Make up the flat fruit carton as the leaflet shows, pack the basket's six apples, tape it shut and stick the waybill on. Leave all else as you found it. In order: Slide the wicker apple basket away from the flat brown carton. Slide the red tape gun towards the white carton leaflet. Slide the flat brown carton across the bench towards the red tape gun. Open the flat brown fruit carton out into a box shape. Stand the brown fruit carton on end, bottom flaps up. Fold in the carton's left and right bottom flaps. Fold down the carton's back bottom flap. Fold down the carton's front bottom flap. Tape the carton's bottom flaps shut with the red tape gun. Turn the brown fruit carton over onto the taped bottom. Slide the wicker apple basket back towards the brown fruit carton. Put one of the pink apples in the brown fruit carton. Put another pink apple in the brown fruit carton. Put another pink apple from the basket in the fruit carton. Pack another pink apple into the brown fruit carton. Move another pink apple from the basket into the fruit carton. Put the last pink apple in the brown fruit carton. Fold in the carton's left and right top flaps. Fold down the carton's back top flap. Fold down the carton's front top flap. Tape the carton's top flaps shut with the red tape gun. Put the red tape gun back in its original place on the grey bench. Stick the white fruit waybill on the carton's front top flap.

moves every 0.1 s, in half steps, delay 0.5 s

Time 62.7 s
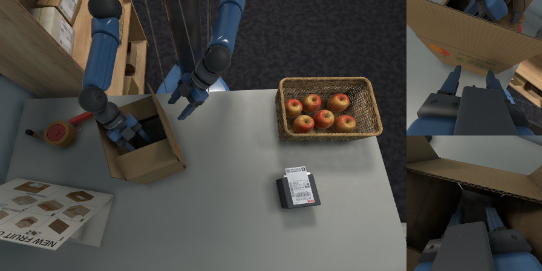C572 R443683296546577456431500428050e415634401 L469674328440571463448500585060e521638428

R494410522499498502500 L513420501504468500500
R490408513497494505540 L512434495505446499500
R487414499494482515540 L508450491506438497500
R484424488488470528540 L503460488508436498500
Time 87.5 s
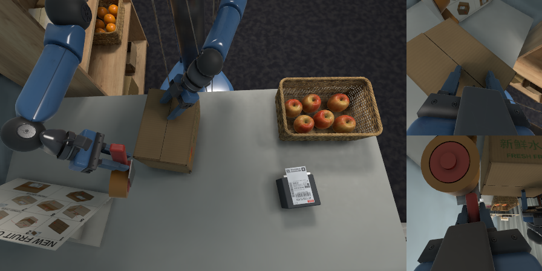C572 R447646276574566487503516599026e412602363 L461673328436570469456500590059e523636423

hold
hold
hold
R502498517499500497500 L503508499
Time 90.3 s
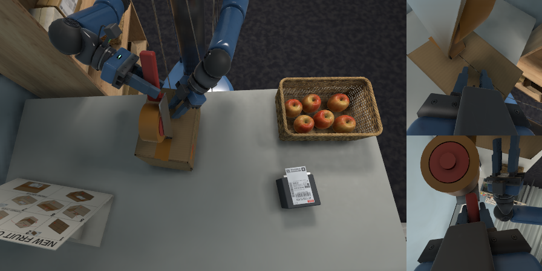C572 R467625322583543465512548587026e419635413 L469670323437571468455500589029e523636420

R517528618478500501500 L498524503
R519528615480500502500
R517526607485498503500 L501524503
R514522596487498502500
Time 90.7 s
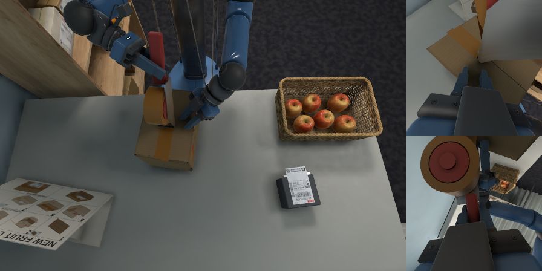C572 R470628341582540460511559580026e420638438 L477673316437570467454500589030e524634414

R514518589492498502500
R510514575497498501500
R508512558500500500500
R506518538503500499500
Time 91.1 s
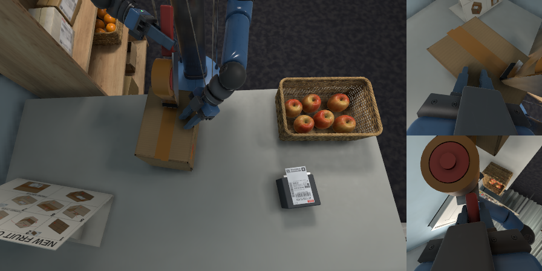C572 R473632365581534453510572569026e416632465 L477673316436569467454501589029e524634414

R505518519
R503522499496500500500
R499526486493500500500
R499530481489500503500
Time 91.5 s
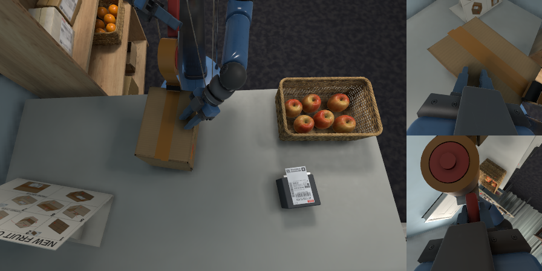C572 R475636384581531451509577563026e403619487 L477673316436569467454501589029e525634414

R499532481486500504500
R497524477
R495514472
R499512478489500503500
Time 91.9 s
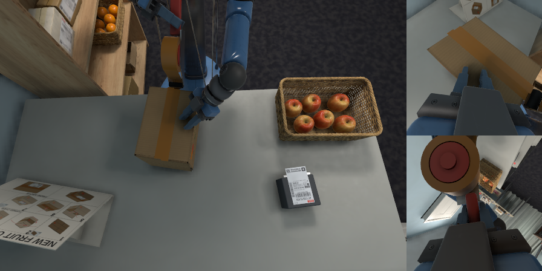C572 R476641388581531451509577563026e394615489 L477673316436569467454501589029e525634414

R500512484487500502500
hold
R500498488
R500496488
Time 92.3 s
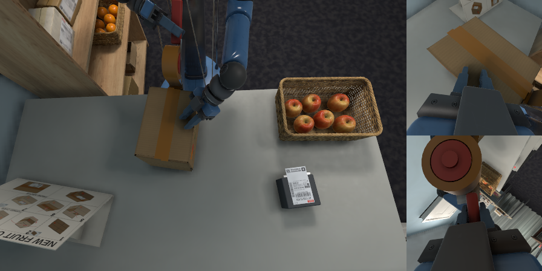C572 R475647385581530450508579561027e399618488 L477673316436569466454501589029e525634414

hold
R499494490492502502500
R496488500503502499500
R490480513517502498500
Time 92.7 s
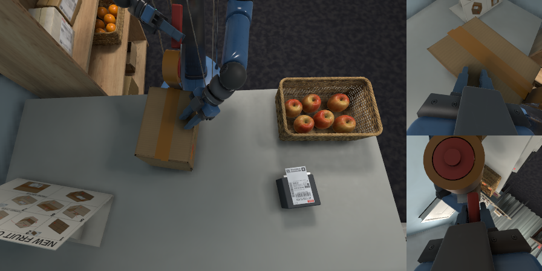C572 R475650384582530450508580560028e401619487 L477673316436569467454501589029e525634414

R487482523533502496500
R487486523543500493500
R486492520548500493500
R486498513542500494500
R491498504525500496500
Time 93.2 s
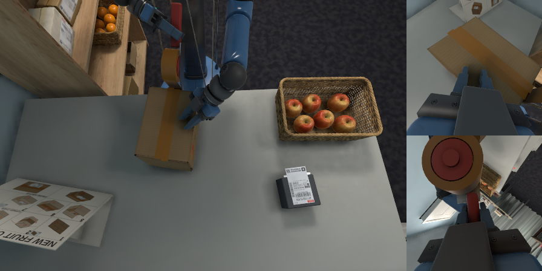C572 R474648386581532451509575565026e402617489 L477673316436569467454501589029e525634414

hold
hold
hold
R496466459504500498500
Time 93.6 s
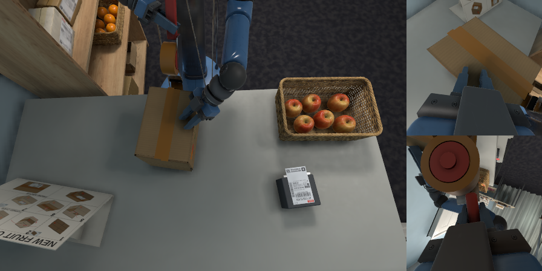C572 R471646391583543463512551585026e410617491 L477673316436569467454501589029e525634414

R491432419511498497500
R490420402513498498500
R488418401512500495500
R489418403511500493500
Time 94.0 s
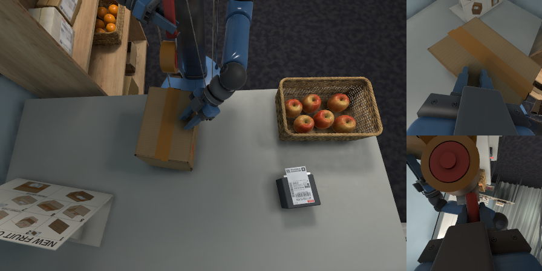C572 R470646391583544466512544589026e415619490 L477673316436569467454501589029e525634414

R488420405512500491500
R488420408513500489500
R489422406513500489500
R491424403513500489500
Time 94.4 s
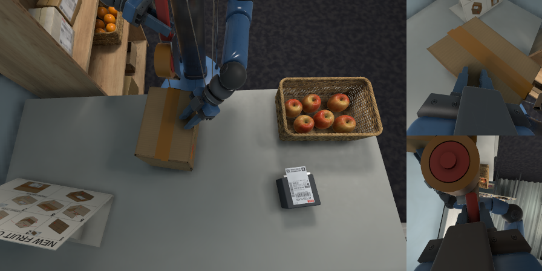C572 R468630373585545472513534593026e420633463 L477673316436569466454501589029e525634414

R492426398513500489500
R492428398514502487500
R491432396515502486500
R493438392515502486500
